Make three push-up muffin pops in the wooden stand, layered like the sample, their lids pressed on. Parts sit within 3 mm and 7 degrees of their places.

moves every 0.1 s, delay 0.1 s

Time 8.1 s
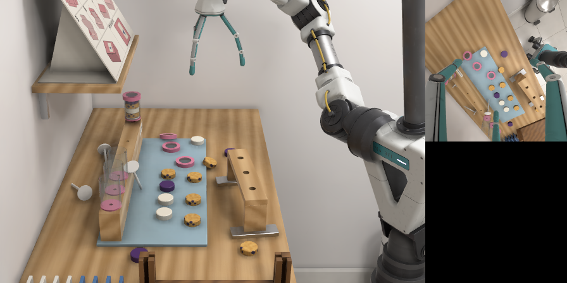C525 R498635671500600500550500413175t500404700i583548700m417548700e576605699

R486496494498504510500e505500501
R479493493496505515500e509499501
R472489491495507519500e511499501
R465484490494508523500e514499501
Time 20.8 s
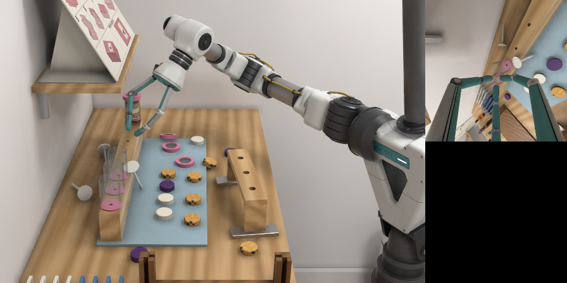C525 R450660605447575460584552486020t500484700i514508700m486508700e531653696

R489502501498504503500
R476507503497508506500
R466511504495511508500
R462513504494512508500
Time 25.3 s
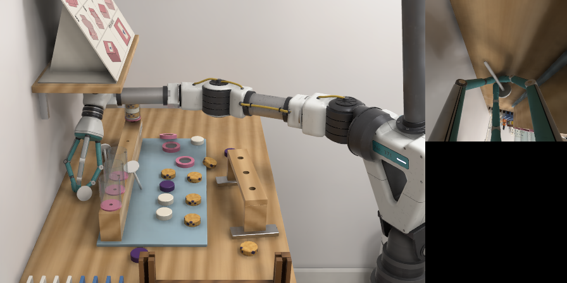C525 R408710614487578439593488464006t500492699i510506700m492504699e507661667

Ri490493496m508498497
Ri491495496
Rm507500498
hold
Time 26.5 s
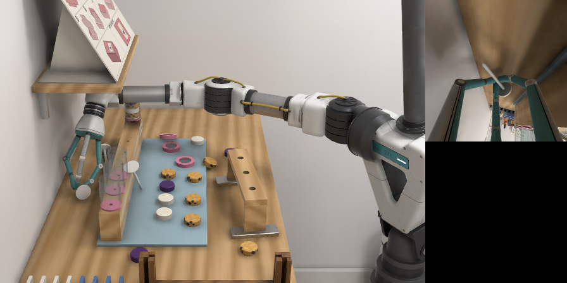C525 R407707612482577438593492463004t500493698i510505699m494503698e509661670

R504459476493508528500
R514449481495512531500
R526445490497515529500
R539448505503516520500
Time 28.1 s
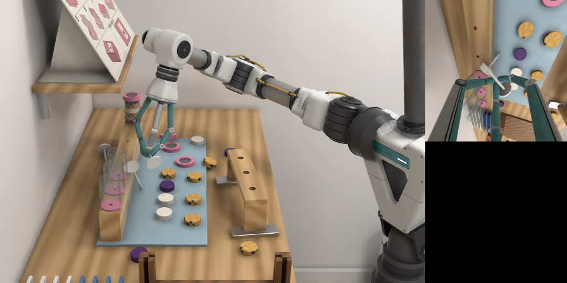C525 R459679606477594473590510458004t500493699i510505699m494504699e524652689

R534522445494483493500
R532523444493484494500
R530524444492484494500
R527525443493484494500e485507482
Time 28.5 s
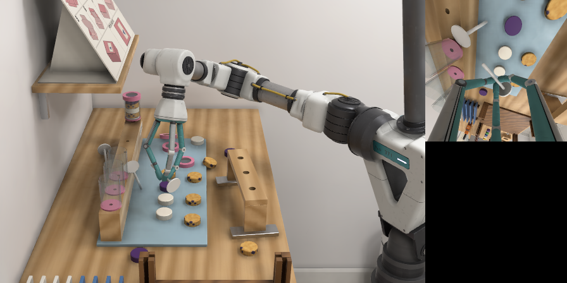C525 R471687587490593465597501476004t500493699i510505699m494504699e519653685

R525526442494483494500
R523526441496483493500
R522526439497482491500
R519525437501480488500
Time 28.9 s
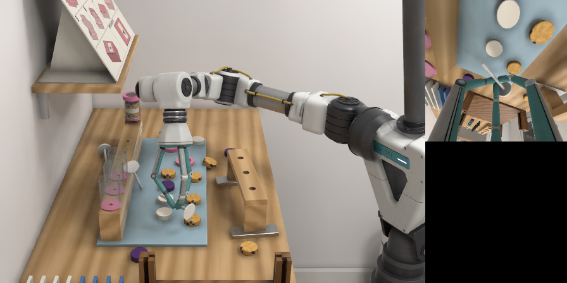C525 R480696567505591459600492495004t500493699i510505699m494504699e513656676

R515523436505478485500t501502499i488495495
R510518439509478482500
R505512446513479481500
R502506460512483484500
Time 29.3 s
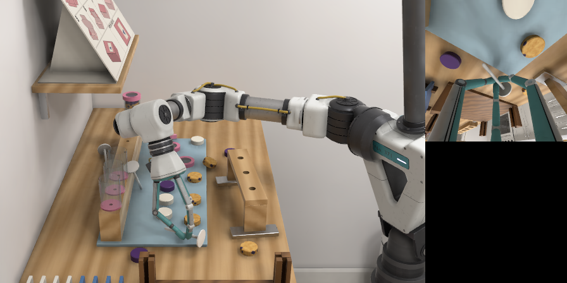C525 R485703550527590466596477516004t500493698i510505699m493504699e501659653

R501501473510487489500
R501499487
R501498495502497498500
hold
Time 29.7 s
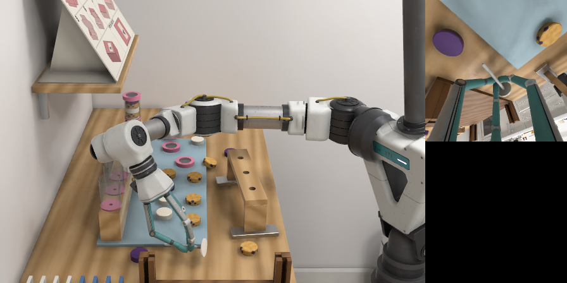C525 R486705539546587484587459528004t500493698i510505699m493504699e496659628

hold
hold
R501502500
R501506500
R500509499501500500500
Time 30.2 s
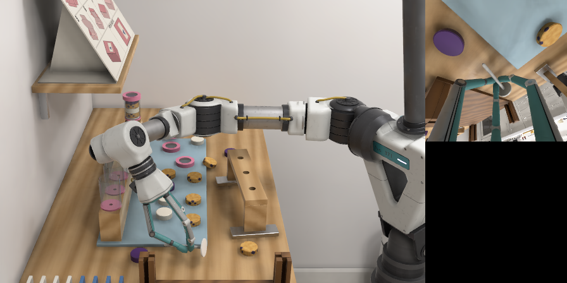C525 R486705539547587484587459528004t500493698i510505699m493504699e496659627

R500510499
R501509499
R502507500i491496497m505500499
R502504500t500501500i497499499m502500500
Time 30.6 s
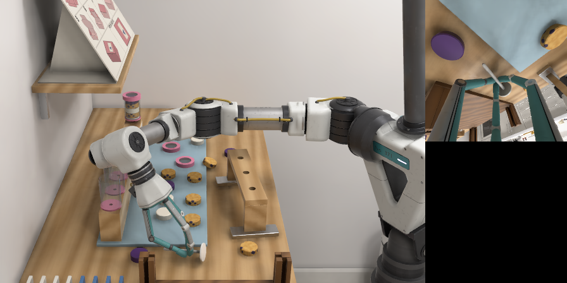C525 R486709539547587485587458528004t500493698i510505699m493504699e496660627

Rt500499500i501500500m499500500
Rt500498500i501501500m499501500
Rt500498500i501501500m498502500
Rt500497500i501501500m498502500
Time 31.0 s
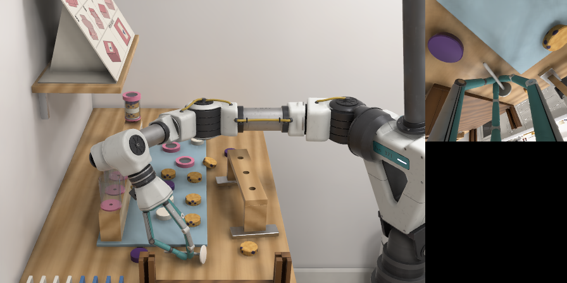C525 R486710539547587485587458528007t500492699i512506700m493504699e496661627

Rt500494500i504502499m494504500
Rt500492501i505503500m493504500
Rt500493501i503502500
Rm497502500
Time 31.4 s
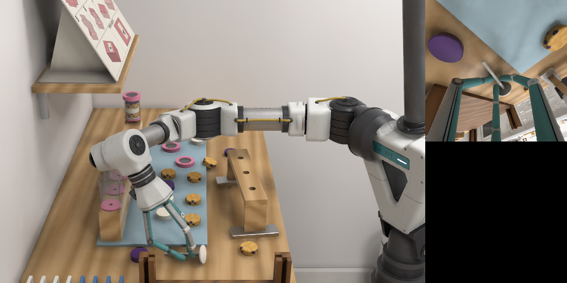C525 R486710539547587485587458528018t500486699i515509699m487507699e496661627

Rt500498500
hold
Rt500498500
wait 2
R499493499t500497501i501501500m498501500
R497487498t500496501
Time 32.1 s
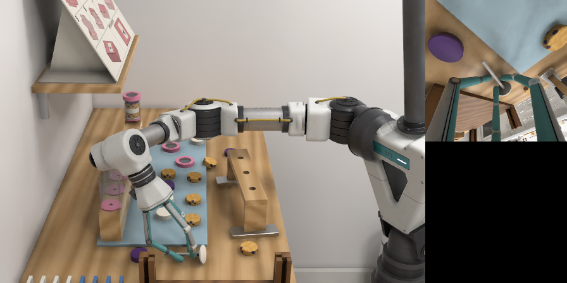C525 R486710539547587485587458528024t500481699i516509700m484509699e496661627

R495482497501502501500t500498500
R494479497503505503500i501500500
R490475499506511506500t500501500e501479498
R487470502508517510500t500501500
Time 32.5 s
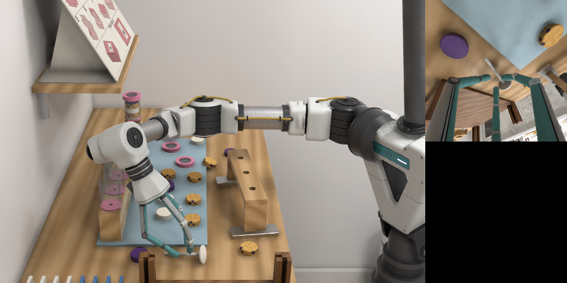C525 R484705539545588485588459524029t500479699i517510700m482510699e496659625

R482463506510524515500
R478457510511528519500
R474453514512530523500
R473453519511530525500
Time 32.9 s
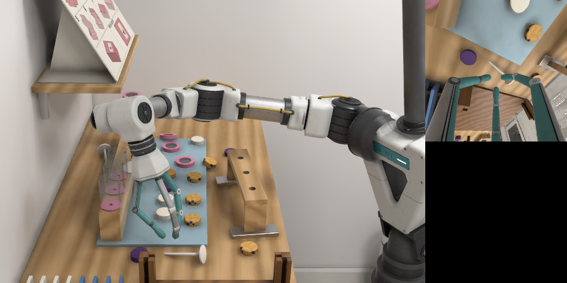C525 R476693541525596486596474495028t500479700i518510700m482510699e497648628

R472454524511529527500
R471456530510528528500
R471459536510527529500
R471463540509525530500
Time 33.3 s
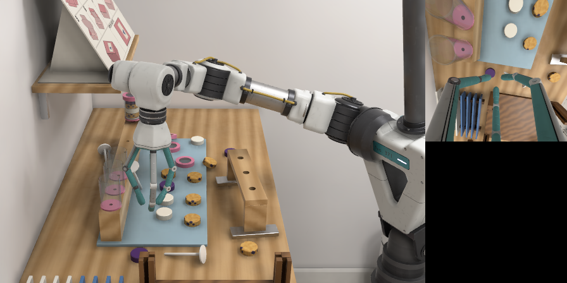C525 R463679550491599496592507461028t500479700i518510700m482510699e500634632

R471468545509522529500
R471472548509519528500
R472478551509516527500
R472483553509514526500e510491528
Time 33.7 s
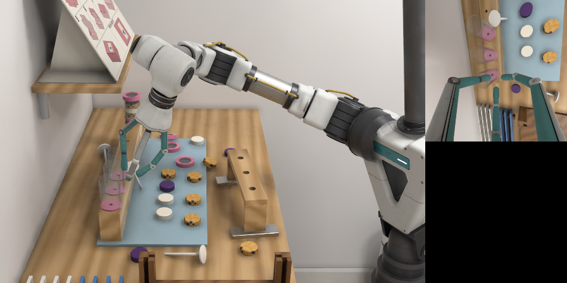C525 R451668566460591512572539442028t500479700i518510700m482510699e504625639

R473488556509512524500e510496531
R472492558509511522500e510501533
R472497559509509521500e509508535
R472501560509507519500e509513537
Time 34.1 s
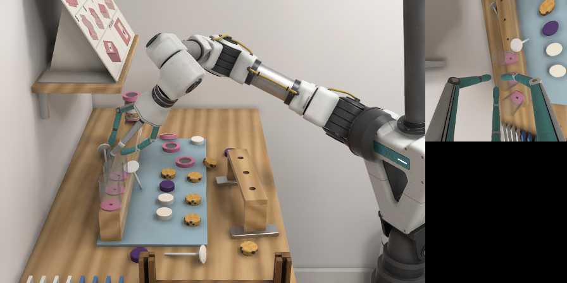C525 R440663586439575527549562439028t500479700i518510700m482510699e507623650

R473504561508505518500e510516539
R474507561508504516500e512519541
R473511561508503515500e512522539
R473514560508502514500e513526539
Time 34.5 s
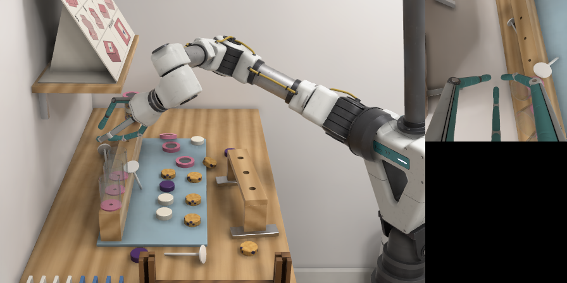C525 R429664608428558537531576443028t500479700i518510700m482510699e511627663

R473516560508501512500e515525538
R473518560508501511500
R472521559508500509500
R472523558507500508500
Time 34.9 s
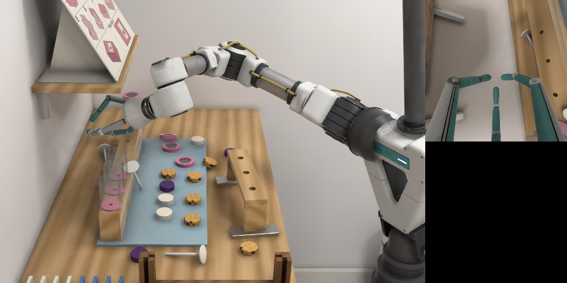C525 R419669629421544543519584450028t500479700i518510700m482510699e516635676

R472526557507501506500
R472527556507502505500
R472530554507505502500e504515509
R473532552505508499500e498508498
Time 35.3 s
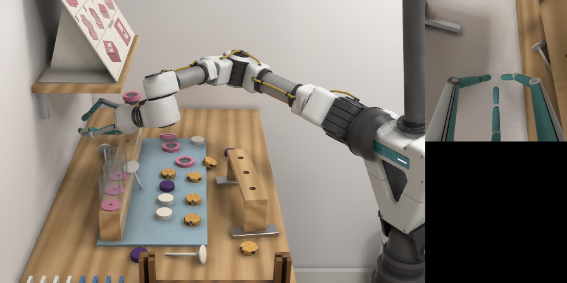C525 R408678648419535548513589457028t500479700i518510700m482510699e521644685

R477533544502516494500
R484533535498524489500
R494530521494530486500
R504524510491533486500
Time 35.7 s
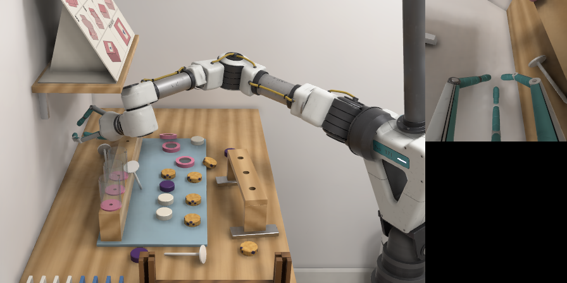C525 R401690664433540563511589456028t500479700i518510700m482510699e517645681

R512518502488534487500
R516515498487534489500
R518513496487531490500
R518513496488529492500
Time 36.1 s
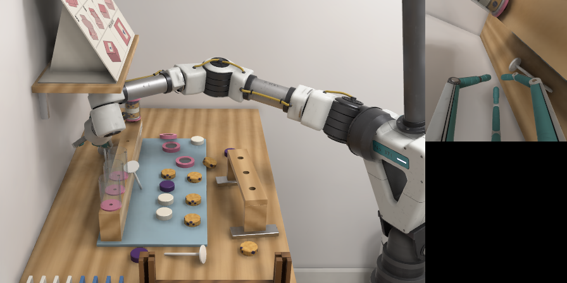C525 R407698667468556576504581441028t500479700i518510700m482510699e506643662

R518511497489526494500
R517511498490523495500
R516509499492520496500
R515508500493517497500
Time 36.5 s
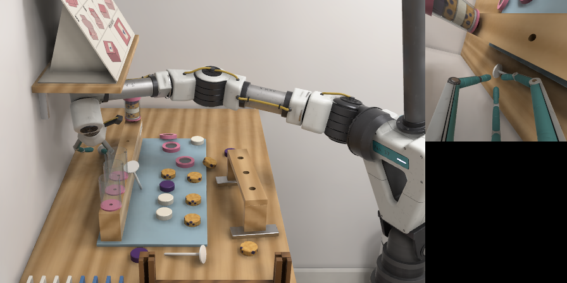C525 R414703665496568574490573432028t500479700i518510700m482510699e501645649

R511505500495513498500
R508503500497509499500
hold
R504499500
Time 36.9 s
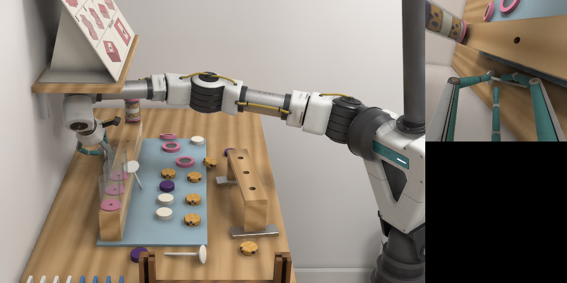C525 R417706665508572569482569430028t500479700i518510700m482510699e499647642

hold
hold
hold
hold
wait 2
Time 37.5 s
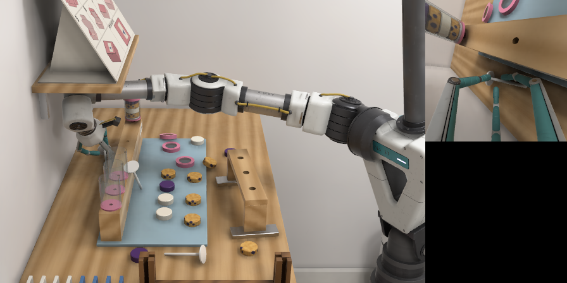C525 R418706665508572569481569430028t500479700i518510700m482510699e499647641

R503498500
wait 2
R504501502
R505505503500501500500
R505509504
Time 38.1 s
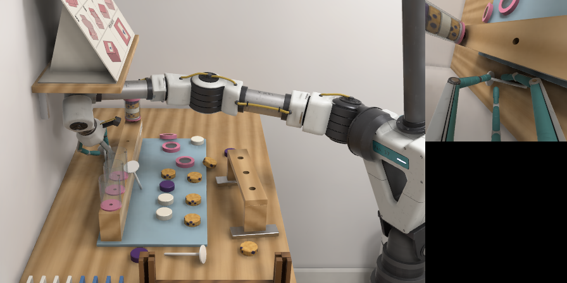C525 R418706666508572569481569430028t500479700i518510700m482510699e499647642

R504510502
R503507500
hold
hold
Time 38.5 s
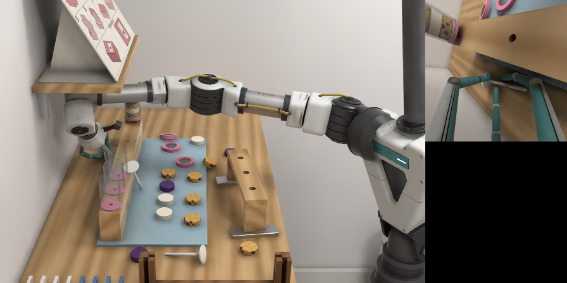C525 R418710667509572569481569431028t500479700i518510700m482510699e499649643

Rt500503500i497499500m502499500
Rt500505500i495498500m504498500
Rt500505500i495497500
Rt500505500i496497500m504498500
Rt500505500i496497500m504498500
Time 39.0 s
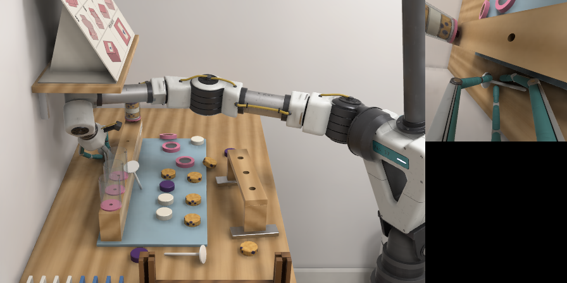C525 R418710667509572569481569431020t500484700i514508700m485509699e499649643

Rt500505500i495497500m504498500
Rt500505500i495498500m504498500
Rt500505500i495497500m504498500
Rt500501500i495497500m500499500
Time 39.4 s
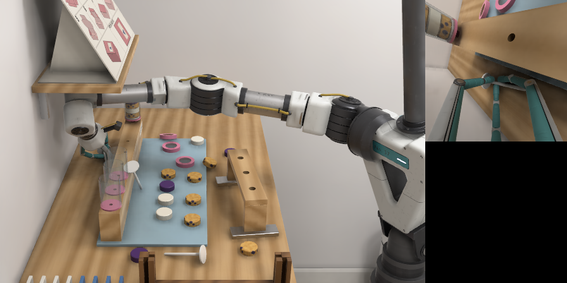C525 R418710667509572569481569431009t500490700i508505700m489507699e499649643

Ri499499500
Rt500505498i495498497m506496497
Rt500509497i492496496m512494496
Rm510494496
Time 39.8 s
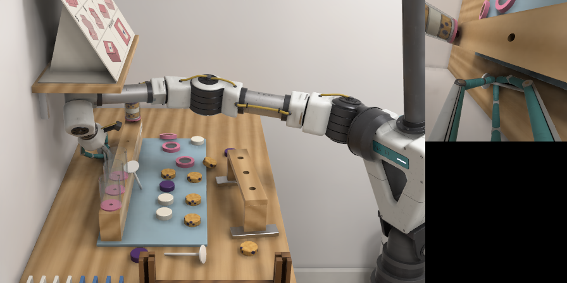C525 R418710666509572569481569431006t500491700i506503700m489506700e499649643

Rt500506498
hold
hold
R502496500
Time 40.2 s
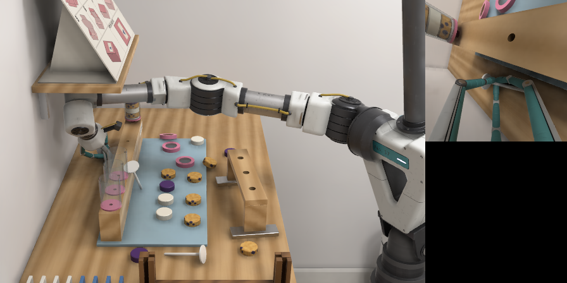C525 R418710667509572569481569431003t500493699i505502699m490506699e499649643

R502495500500499501500
R501494501501498501500
R500493503502497501500
R498493505504496501500
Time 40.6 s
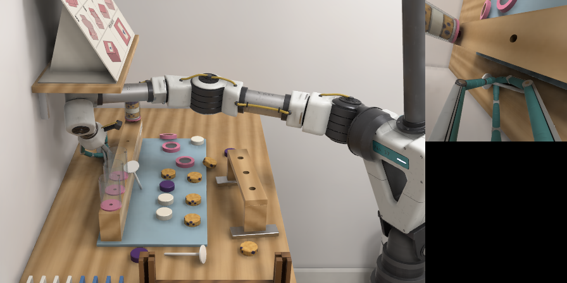C525 R418709667508571570481570431003t500493699i505502699m490506699e499649643

R496491507506494502500
R492486512510489503500
R487479518515483505500
R484472522520477507500
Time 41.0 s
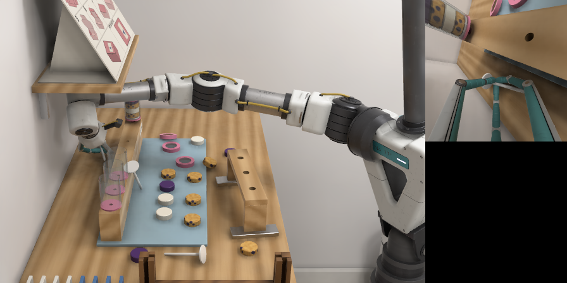C525 R415706670500565576486575435003t500493699i505502699m490506699e500648646

R485467524522472508500e517488544
R490464521522469509500e524488554
R497463516521467509500t500506498i493498498m509493497e531490561
R509462505518466508500
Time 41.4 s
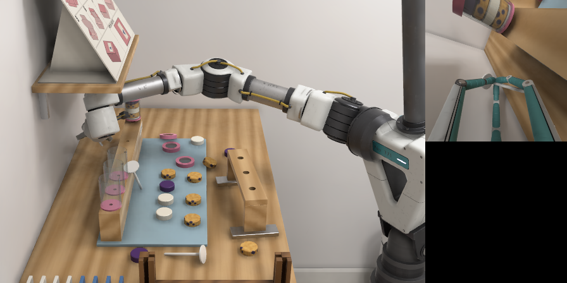C525 R407693679469544584496588453003t500493699i505502699m490506699e505643661

R522462493514465507500
R536465478507467504500
R547471467501471501500
R553478459495478498500
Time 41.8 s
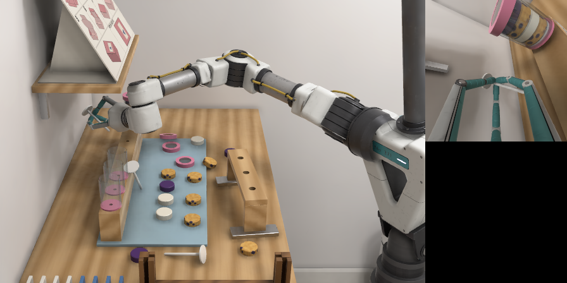C525 R412681676435529570506594466003t500493699i505502699m490506700e521644685

R555485456492483496500
R554490454489487494500
R554495454487489493500
R553498453486491492500
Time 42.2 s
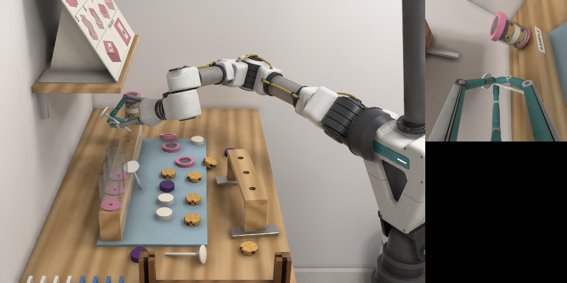C525 R427677662424537554516591461003t500493699i505503699m490506700e532652697

R553500454485492491500
R552502453484493490500
R551503453483494490500
R551504452483494490500
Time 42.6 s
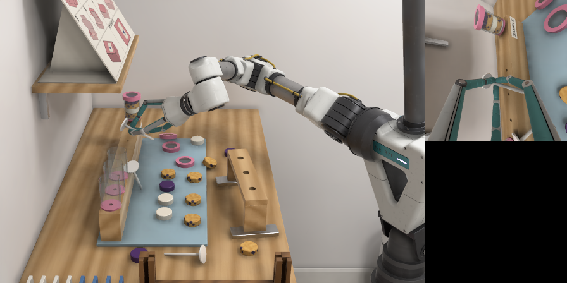C525 R446678644424553537530579447003t500493699i505503699m490506700e535653699

R550505452484494490500e497490496
R549505451485495491500e495485493
R548504451487496492500e491480489
R546503451492498493500
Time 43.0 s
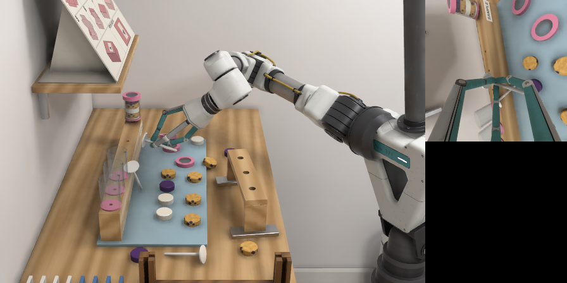C525 R463681626428566521541565436003t500493699i505503699m490506700e533649697

R541501453496500494500
R533500463499502496500
R524499473500502497500i493499498m510493496
R514500486
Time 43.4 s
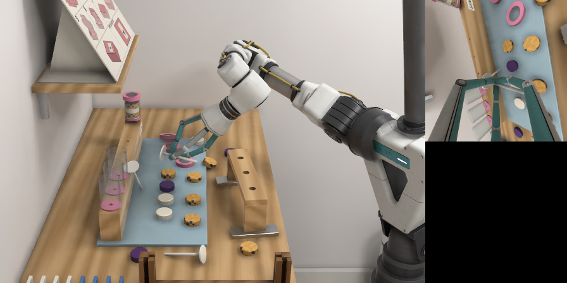C525 R476682612432571517545559433003t500493699i505503699m490506700e526638688

R506499494500501499500
hold
hold
hold
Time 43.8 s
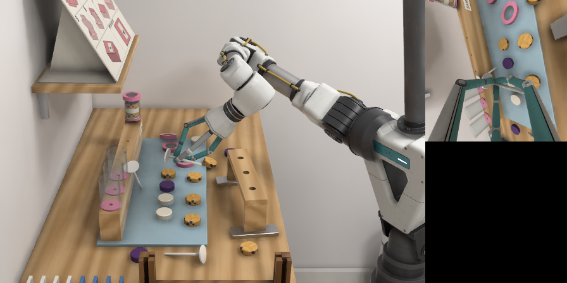C525 R478682609433572518545559433003t500493699i504503699m490506700e523634684

hold
hold
R501499499
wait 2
R501499499
R501499499e503498503
Re503497503
R501499499
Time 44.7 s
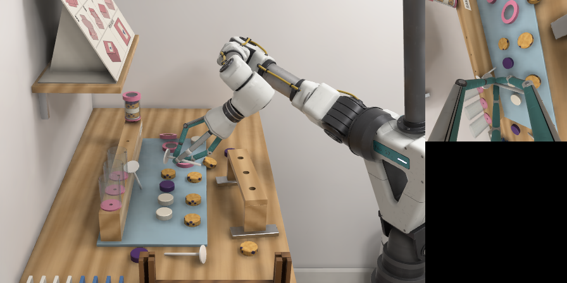C525 R478683609433572518545559432003t500493699i504503699m490506700e523634684

Re503495503
Re503492503
Re504489503
Re504488503
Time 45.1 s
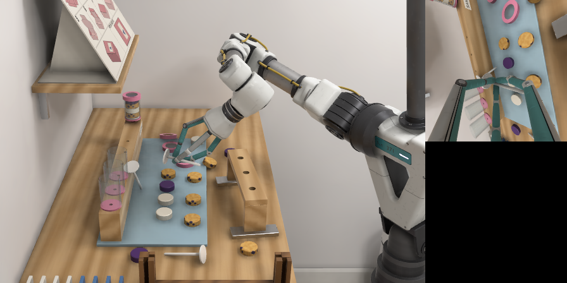C525 R477683609433572518545559433003t500493699i504503699m490506700e524631684

R502501499e504487502
R501500499e504486502
Re504484502
Re503483502
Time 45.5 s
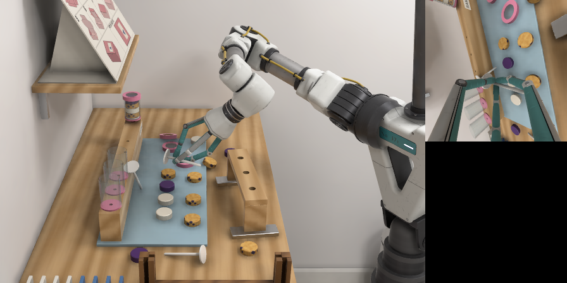C525 R478683609433572518545559433003t500493699i504503699m490506700e525625684

Re503480501
Re503478500
Re502478500
Re502478499
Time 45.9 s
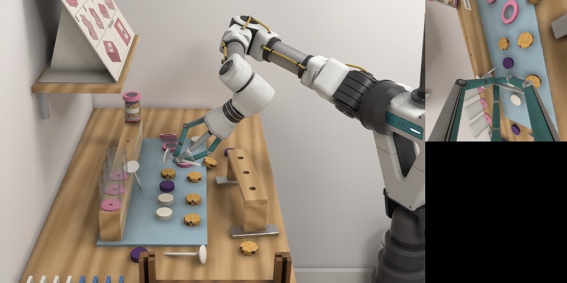C525 R478683609433572518544559432003t500493699i504503699m490506700e525618683

Rt500505498i494498498m511493495e501479499
Re501478499
Re501478498
Re500480498
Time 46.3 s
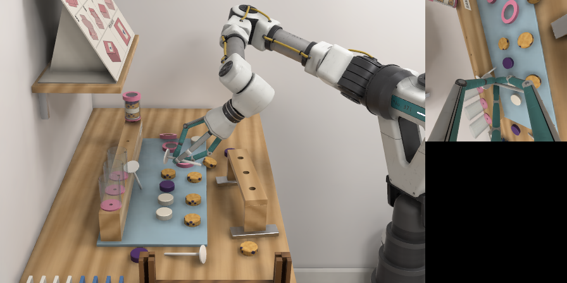C525 R478683609433572519544559433003t500493699i505503699m491506699e525610682

Re500481498
Re499482498
Re499481497
R502498500e498481497
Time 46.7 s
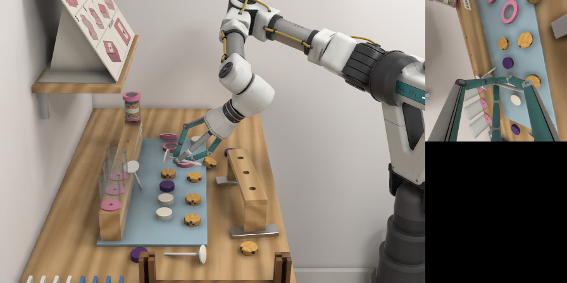C525 R478683609433572518545559433003t500493699i505503699m491506699e524602680

Re498480496
Re497480495
Rm509492495e497480494
Re497483495
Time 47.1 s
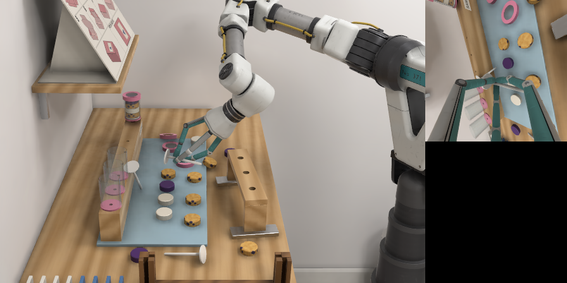C525 R478683609433572518544559433003t500493699i505503699m491506699e523595677

Re498486496
R502498499e499489498
Re499491499
hold
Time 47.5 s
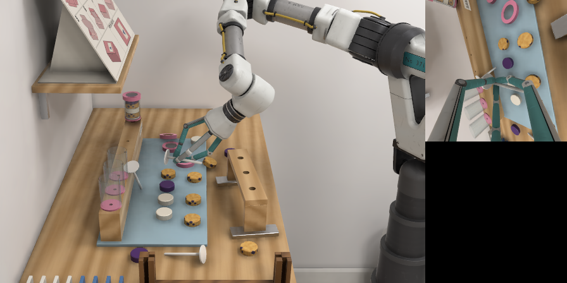C525 R478683609433572518545559433003t500493699i505503699m490506699e522589674

Re500494500
R501498500e500495501
hold
hold
